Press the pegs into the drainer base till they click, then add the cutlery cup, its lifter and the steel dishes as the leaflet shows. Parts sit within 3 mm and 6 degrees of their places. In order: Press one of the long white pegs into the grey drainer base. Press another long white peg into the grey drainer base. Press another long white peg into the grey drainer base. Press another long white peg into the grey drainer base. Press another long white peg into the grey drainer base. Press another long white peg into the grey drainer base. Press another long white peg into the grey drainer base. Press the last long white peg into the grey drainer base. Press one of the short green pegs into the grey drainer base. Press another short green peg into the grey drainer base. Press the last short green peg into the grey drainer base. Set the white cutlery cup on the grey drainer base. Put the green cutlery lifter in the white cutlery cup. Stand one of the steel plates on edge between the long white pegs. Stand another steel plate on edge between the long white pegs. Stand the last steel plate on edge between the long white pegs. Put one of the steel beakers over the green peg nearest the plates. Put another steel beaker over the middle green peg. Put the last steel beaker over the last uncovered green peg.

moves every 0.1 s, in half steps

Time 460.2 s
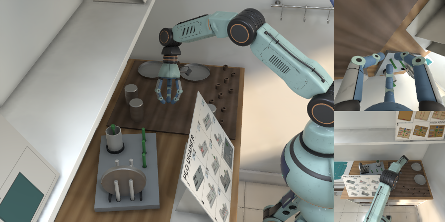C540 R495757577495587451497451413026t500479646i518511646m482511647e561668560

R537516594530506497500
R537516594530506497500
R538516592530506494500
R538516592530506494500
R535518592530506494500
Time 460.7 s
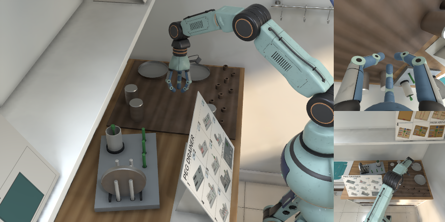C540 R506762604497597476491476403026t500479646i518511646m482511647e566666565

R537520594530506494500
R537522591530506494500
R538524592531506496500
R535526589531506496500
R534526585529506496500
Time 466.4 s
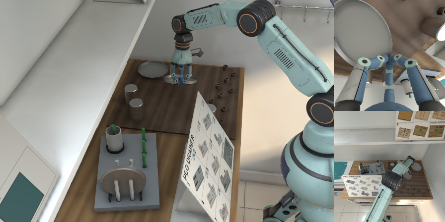C540 R505754602494597476493476403000t500489646i506503645m495503646e569661563

R465462411473494506500
R466462409473494506500
R466464409470492506500
R463466409470492506500
R463466409471492504500
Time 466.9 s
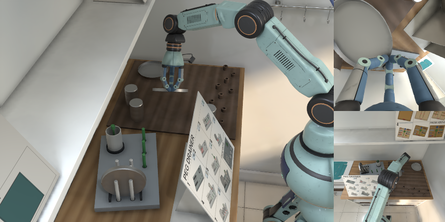C540 R496744576492587452501452412000t500489646i506503645m495503646e566659557

R465466411473494506500
R465466408471494507500
R465466411471492504500
R463468409471492504500
R463470406470494506500m517490487
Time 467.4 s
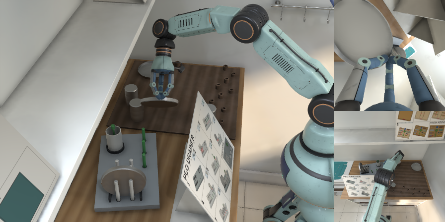C540 R486734550492572431510431428000t500489646i504502644m496502645e561661552

R463468406471494507500
R463468406473492506500
R463470406471492504500i485491489
R465474408471494504500
R463474406473494506500
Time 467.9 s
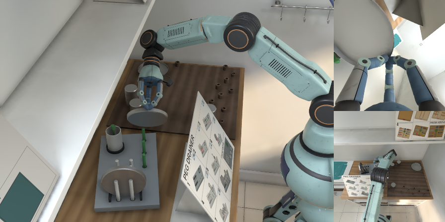C540 R476725524495551414518416449000t500489646i503502644m496502645e555664545

R464476403473494506500
R465480405471494504500
R463482406470494503500
R464486403469492504500
R466490406471494504500
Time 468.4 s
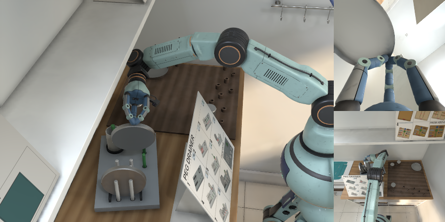C540 R467719497500526404524406474000t500489646i502502644m496501645e547674537

R471494418476496503500
R478498434477496502500
R484504455484498501500
R490508474490500501500
R496504490
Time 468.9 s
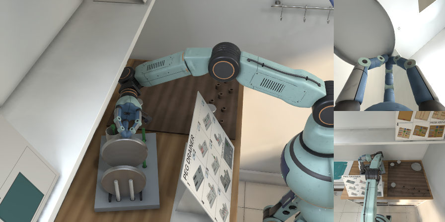C540 R462719484503512401525404489000t500489646i502502644m496501645e541683530

hold
hold
hold
R494498497500504500500
R488498492500508500500
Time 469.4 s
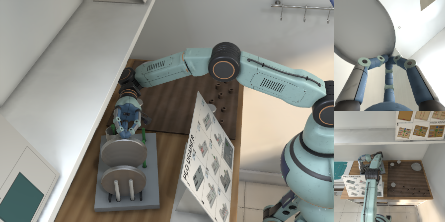C540 R461719483501512401525404489000t500489646i502502644m496501645e541683530

R488500492500508500500
R490502495
R496504498500502500500
R500508500
R500510500
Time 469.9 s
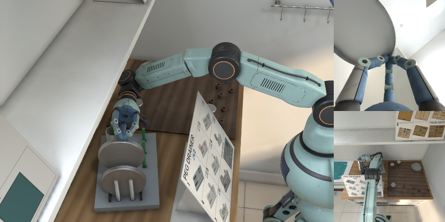C540 R459720482498512401525404488000t500489646i502502644m496501645e541683530

R500512500
R500514500
R500514500
R500510500
hold
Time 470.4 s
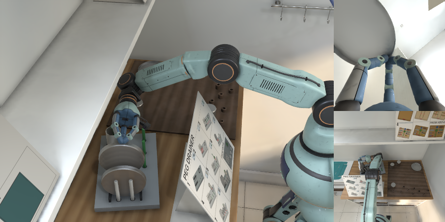C540 R459724482498512401525404488000t500489646i502502644m496501645e540685530

hold
hold
R501516504497500500500
R500532508496502501500
R500542508494502500500
R501542507
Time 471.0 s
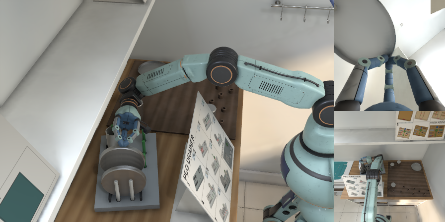C540 R459729483497509400525404490000t500489646i502502644m496501645e539689531

R500544503497500500500
R499544501
R500542500
R501536501
R501526501
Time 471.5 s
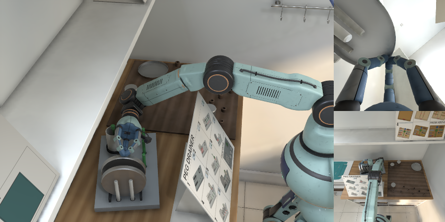C540 R459741484497508400525403492000t500489646i502502644m496501645e537697531

R500518500
R500514500
R500512500
R500506500
hold
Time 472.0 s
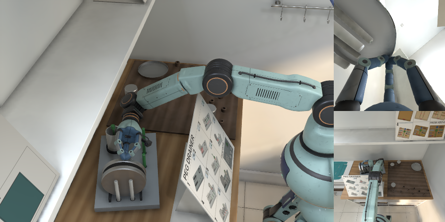C540 R459744484497508400525403492000t500490646i502503644m496502645e537700532

hold
Rt500507497i493495495m510495494
Rt500499500i500499500m500499500
Rt500498500i502501500m498501500
Rt500496500i504502500m496501500
Rt500490500i513506501m487506500
Rt500490500i515506502m486507500
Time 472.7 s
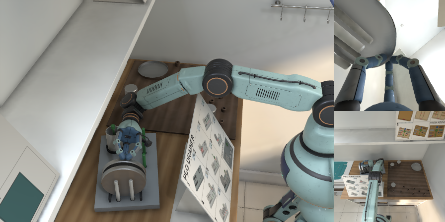C540 R459744484497508400525403492012t500482646i509507644m489506646e537700532

Rt500494500m490506500
Rt500499501i506502502m495503501
Rm499501501
R500498500i501500501
R499496511
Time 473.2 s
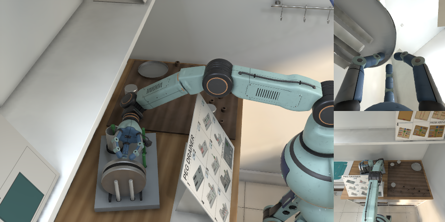C540 R459744484497508400525403492026t500479647i518510647m481510647e537700532

R499496525
R500496538503500500500
R502496544506500500500
R507498553514500501500
R513502564524500500500
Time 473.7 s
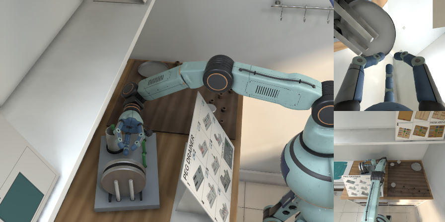C540 R460744496497516401525404484026t500479647i518510647m482510647e538699537

R518504576531500501500
R522506583537498502500
R524508583537498502500
R524508583537500502500
R523510582538498500500
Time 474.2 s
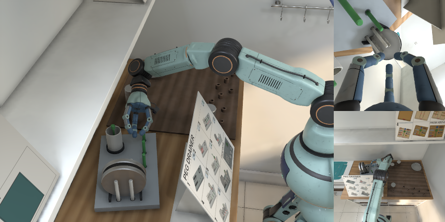C540 R466747519496547412526415454026t500479647i518510647m482510647e544688545

R524510583538498500500
R524510583538500500500
R524510580538498500500
R523508573535498500500
R520508563530498500500
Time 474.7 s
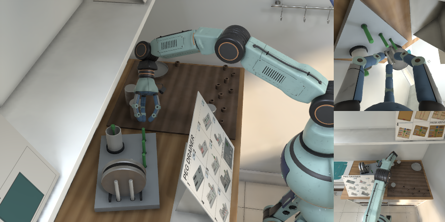C540 R473750541496573432527435429026t500479647i518510647m482510647e549678549

R515506549523500501500
R510504534517500501500
R506502516
R503502506504500499500
hold
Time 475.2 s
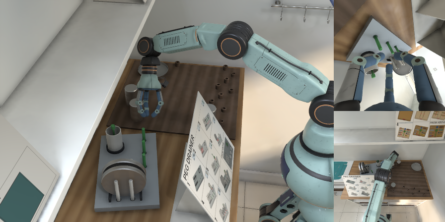C540 R475751548496580440527443423026t500479647i518510647m482510647e551674550

hold
R499500499
B500497500
B500492500
B500485500
B500479501
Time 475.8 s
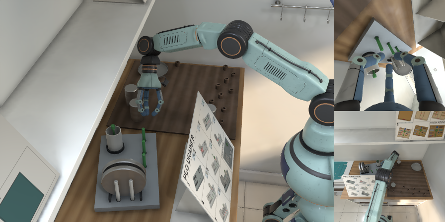C540 R475751551496580440527443422026t500479647i518510647m482510647e551675553

B501475501
B501472501
B500468501
B500465501
B501465501
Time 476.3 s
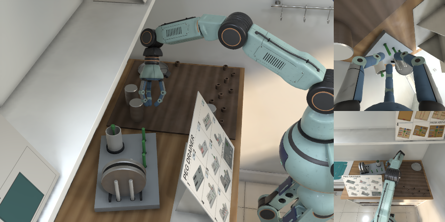C540 R477751567497580440528443423026t500479647i518510647m482510647e554675568

B501466501
B500467500
B500468500
B500471501
B501475501
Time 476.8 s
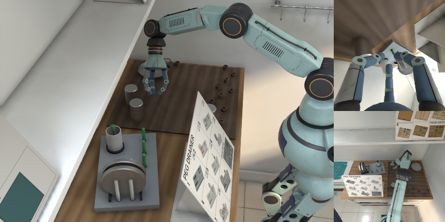C540 R480751584497580440528443423026t500479647i518510647m482510647e556675586

B501480501
B500485500
B500491500
hold
hold
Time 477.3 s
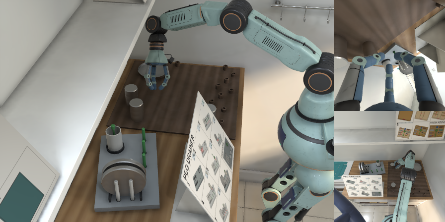C540 R481751591497580440528443423026t500479647i518510647m482510647e557675593

R499502501
R500504518508500500500
R501510540516500499500
R498514558523500501500
R497520572528500502500
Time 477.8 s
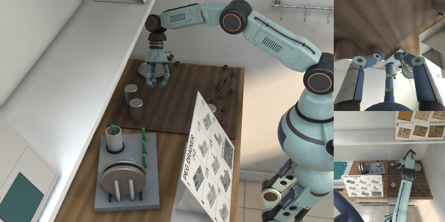C540 R480754599497586449528452417026t500479647i518510647m482510647e557675594

R498524582534498502500
R499526589537498502500
R498526591538500501500
R498528591538500501500
R498530591540500502500
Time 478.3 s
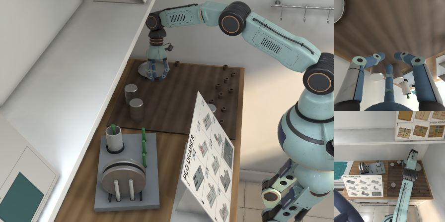C540 R480761624496598479529481406026t500479647i518510647m482510647e557679597

R499532586538500504500
R498534585537498502500
R497534581535498501500
R499534571533500500500
R500530554527500503500
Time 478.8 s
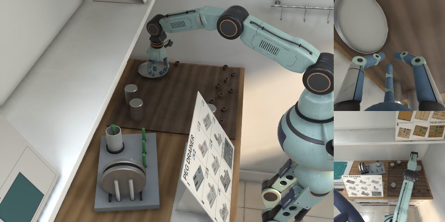C540 R480770647495599511530512405026t500479647i518510647m482510647e556684600

R500528533518500502500
R499522517511500501500
R498512504
hold
R500500500
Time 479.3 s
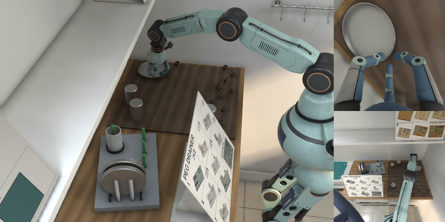C540 R479775652494598520530521407026t500479647i518510647m482510647e555686600

hold
hold
hold
R503514503
R505526506
R507530505
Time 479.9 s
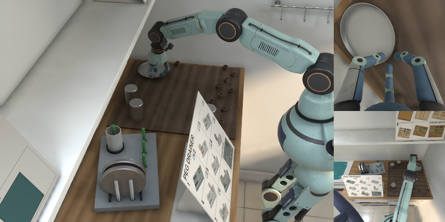C540 R480777653494598520530521407026t500479647i518510647m482510647e555687600

R504528502
R500522500
R500516500
hold
R500504500
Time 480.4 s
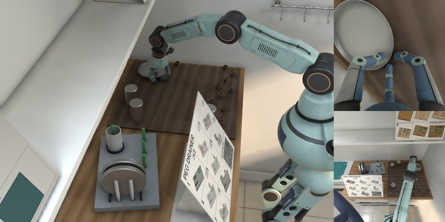C540 R480782653494598520530521407025t500479647i518510646m482510646e555689601

Rm500501500
Ri501501500
Rt500506500i496498500m504499500
hold
Rm504498500
Rt500506499i496498500m504498500
Rt500506499i496498500m504498500
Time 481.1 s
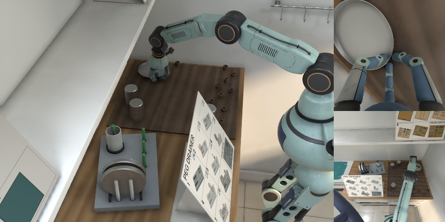C540 R480783653494598520530521407015t500486647i514508646m486508646e555690601

Rt500505500i496498500m504498500
Rt500502500i496498500m504498500
Rt500498500i496498500m504498500
Ri501501500m502499500
Rt500507497i494497497m506497497
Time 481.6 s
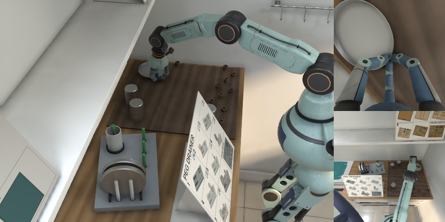C540 R480783653494598520530521407007t500488647i509505646m491505646e555690601

Rt500514493i487493491m513493491
Rt500518491i481489487m518490487
Ri485489489m516489488
Rm515490489
Ri486490490
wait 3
R500482500
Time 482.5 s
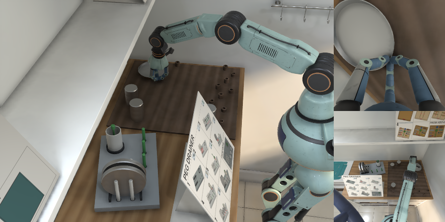C540 R480783653494598520530521407000t500492646i505506644m493506645e555690601

R500466500
R502460493499500501500
R502460485497500500500
R506462465490498498500
R512462444483498499500
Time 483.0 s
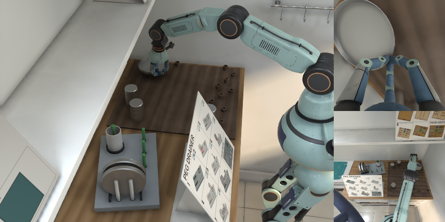C540 R481773649494599516531517406000t500492646i505506644m493506645e556682599

R516458424479498500500
R518454412473498500500
R518454406472498498500
R518456406472498498500
R518458403469498498500
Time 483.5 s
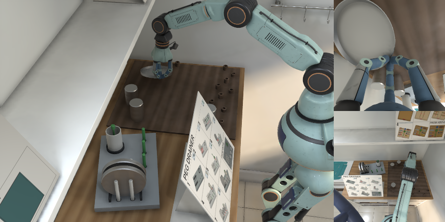C540 R486761625494600493532495406000t500492646i504506644m493505645e561667593

R515458400469498498500
R513460400469498498500
R510460400469498498500
R508460398469498498500
R506462398469498498500
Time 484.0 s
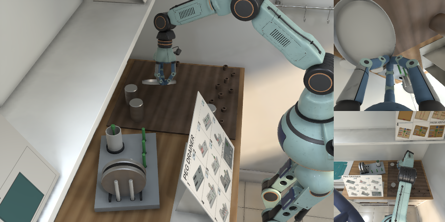C540 R489750597495594465534469411000t500492646i504506644m493505645e565658586

R503464401469498498500
R497464401467498500500
R494464401467498500500
R492464398467498500500
R487464399467498500500
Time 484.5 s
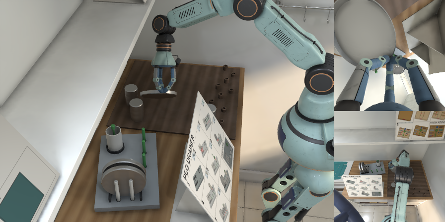C540 R489740569497580440535445424000t500492646i504506644m493505645e566655580

R483466400467498500500
R479466398467498500500
R474466399467498500500
R472468399467498500500
R469470402467498500500
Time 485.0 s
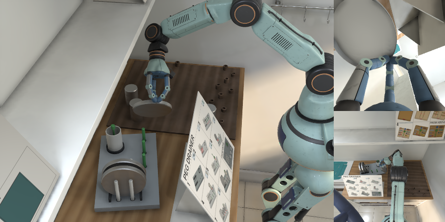C540 R483730541499559420536425444000t500492646i504506644m493505645e561658574

R466470402467498500500
R464474400467498500500
R462476400467498500500
R457478398467498500500
R457482401467500500500
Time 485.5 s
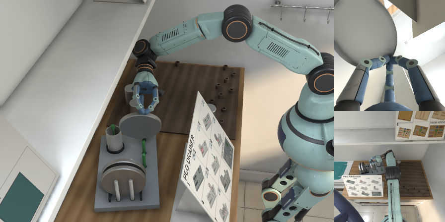C540 R473722513502534406537412469000t500492646i504506644m493505645e552669565

R457486404467500500500
R464490417472500501500
R469496429476500500500
R479500452483500499500
R487506471489502499500
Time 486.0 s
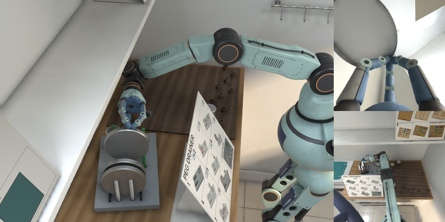C540 R464719493504512401536407490000t500492646i504506644m493505645e545686557

hold
R497502497
hold
hold
hold
hold
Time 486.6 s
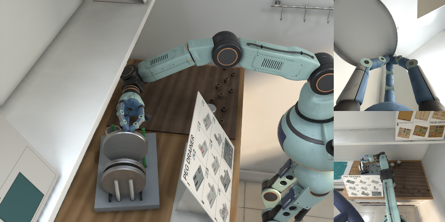C540 R463720491503510400536407492000t500492646i504506644m493505645e544687556

R491500502
R484500503
R484504503
R489506502
R494508503
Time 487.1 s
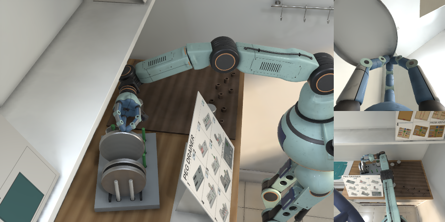C540 R460721492503510401536407492000t500492646i504506644m493505645e543693556

R499508501
R500510500
R500512500
R500514500
R500512500
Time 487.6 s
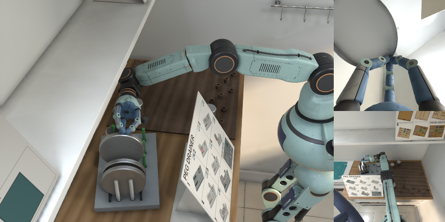C540 R460724492503510401536407492000t500492646i504506644m493505645e542695556

R500508500
hold
hold
hold
R503516500501500504500
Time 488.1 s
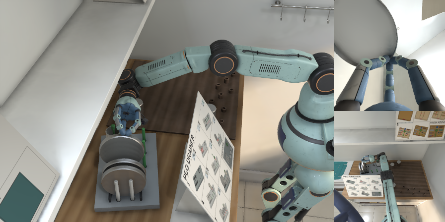C540 R460725492503510401537407492000t500492646i504506644m493505645e542696556

R504532499501500507500
R506542497501500507500
R506544497502502509500
R503546500
R501542501
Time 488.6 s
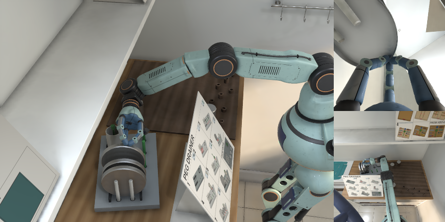C540 R461737491501511401542410490000t500492646i504506644m493505645e542698556

R500542500
R500536500
R500528500
R501518501
R501512501
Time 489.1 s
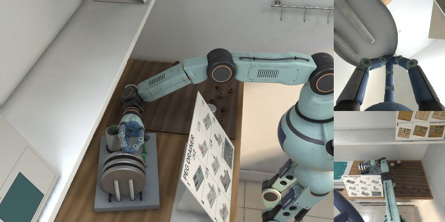C540 R461745492501511401542410490000t500492646i504506644m493505645e541704556

R500510500
R500506500
hold
R497504500
hold
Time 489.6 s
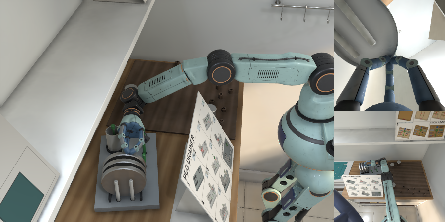C540 R461746491501511401542410491000t500493645i504507644m493506645e541706556

hold
Rt500510495i490491493m512492492
Rt500503499i497497498m504497498
R499502501t500499500i501500500m499500500
Rt500497500i503501500m497501500
Rt500495500i504502500m496502500
Rt500480500i518507501m486507500
Rt500474501i533514501m473514501
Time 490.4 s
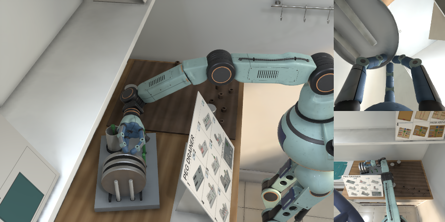C540 R461746492501511401542410490021t500481646i513512645m485510646e541706556

Rt500470501i545520498m469516501
Rt500476500i527512500m477512500
Ri511505500m488506500
Ri498499502
hold
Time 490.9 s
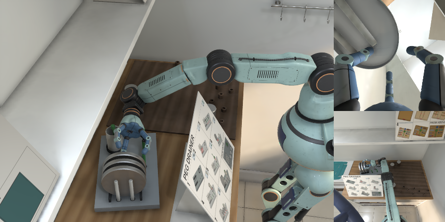C540 R461746492501511401542410490082t500452646i544525646m458524647e541706556

Rt500499500i498499501
hold
R500498503
R499496517
R498494534501500499500
R499494547506502497500
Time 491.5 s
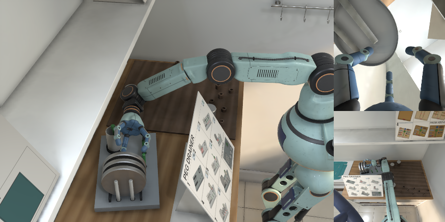C540 R461745495501512401542410490082t500451646i543524647m458524647e541705558

R499496549512506495500
R500498557522510491500
R501500561528512489500
R502500565532516488500
R502502565532516488500
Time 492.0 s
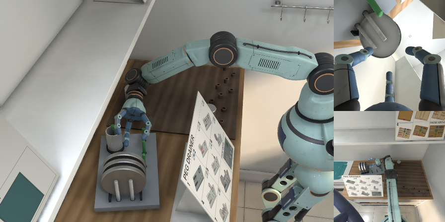C540 R461746511493531405532411468082t500451646i543524647m458524647e544690565

R502500568535516488500
R501504567535514488500
R501502567532514488500
R501504567532516488500
R499504565533516486500
